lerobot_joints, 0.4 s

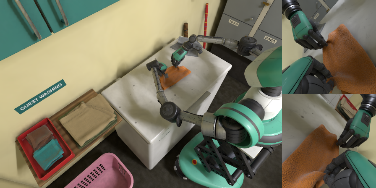R joints 83 30 -82 63 109 -61 -64, 609 -89 900, 11 -1 -99, 8 100 0, 0, tips 18 47 121, 21 60 126, 4 52 123, -13 50 122, -28 52 110. L joints 72 24 -60 61 88 -67 -61, 622 69 900, 16 1 -99, -10 99 -1, 0, tips 17 -48 120, 19 -62 126, 3 -54 123, -13 -52 122, -27 -55 109. Torso joints 261. Base. Camera 39 695 1906, 45 -34 -83, -65 -76 -4
{"right_j1.pos": 83.1, "right_j2.pos": 30.3, "right_j3.pos": -82.3, "right_j4.pos": 63.0, "right_j5.pos": 108.9, "right_j6.pos": -60.7, "right_j7.pos": -64.2, "right_grip.pos": 0, "right_thumb_x.pos": 18.2, "right_thumb_y.pos": 47.5, "right_thumb_z.pos": 120.5, "right_index_x.pos": 21.1, "right_index_y.pos": 59.9, "right_index_z.pos": 126.2, "right_middle_x.pos": 4.5, "right_middle_y.pos": 51.5, "right_middle_z.pos": 123.3, "right_ring_x.pos": -12.7, "right_ring_y.pos": 50.2, "right_ring_z.pos": 122.0, "right_little_x.pos": -28.0, "right_little_y.pos": 52.0, "right_little_z.pos": 109.6, "left_j1.pos": 71.6, "left_j2.pos": 23.7, "left_j3.pos": -59.9, "left_j4.pos": 61.3, "left_j5.pos": 87.9, "left_j6.pos": -67.4, "left_j7.pos": -61.1, "left_grip.pos": 0, "left_thumb_x.pos": 16.6, "left_thumb_y.pos": -47.9, "left_thumb_z.pos": 119.9, "left_index_x.pos": 19.0, "left_index_y.pos": -62.2, "left_index_z.pos": 125.7, "left_middle_x.pos": 2.9, "left_middle_y.pos": -54.2, "left_middle_z.pos": 123.2, "left_ring_x.pos": -12.8, "left_ring_y.pos": -52.3, "left_ring_z.pos": 121.9, "left_little_x.pos": -27.2, "left_little_y.pos": -54.7, "left_little_z.pos": 109.5, "t1.pos": 261.4, "forward.pos": 0.0, "left.pos": 0.0, "turn_left.pos": 0.0}

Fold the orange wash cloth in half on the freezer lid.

{"right_j1.pos": 84.3, "right_j2.pos": 33.8, "right_j3.pos": -82.2, "right_j4.pos": 70.6, "right_j5.pos": 107.5, "right_j6.pos": -60.7, "right_j7.pos": -59.0, "right_grip.pos": 0, "right_thumb_x.pos": 21.1, "right_thumb_y.pos": 77.3, "right_thumb_z.pos": 101.4, "right_index_x.pos": 19.9, "right_index_y.pos": 32.8, "right_index_z.pos": 113.8, "right_middle_x.pos": 4.7, "right_middle_y.pos": 44.5, "right_middle_z.pos": 119.1, "right_ring_x.pos": -12.7, "right_ring_y.pos": 50.1, "right_ring_z.pos": 122.0, "right_little_x.pos": -28.0, "right_little_y.pos": 51.9, "right_little_z.pos": 109.6, "left_j1.pos": 71.0, "left_j2.pos": 28.0, "left_j3.pos": -59.2, "left_j4.pos": 69.5, "left_j5.pos": 87.6, "left_j6.pos": -68.7, "left_j7.pos": -56.6, "left_grip.pos": 0, "left_thumb_x.pos": 20.8, "left_thumb_y.pos": -75.7, "left_thumb_z.pos": 101.9, "left_index_x.pos": 20.0, "left_index_y.pos": -35.2, "left_index_z.pos": 113.7, "left_middle_x.pos": 4.3, "left_middle_y.pos": -47.1, "left_middle_z.pos": 119.6, "left_ring_x.pos": -12.8, "left_ring_y.pos": -52.9, "left_ring_z.pos": 121.9, "left_little_x.pos": -27.5, "left_little_y.pos": -55.0, "left_little_z.pos": 109.5, "t1.pos": 261.4, "forward.pos": 0.0, "left.pos": 0.1, "turn_left.pos": 0.0}
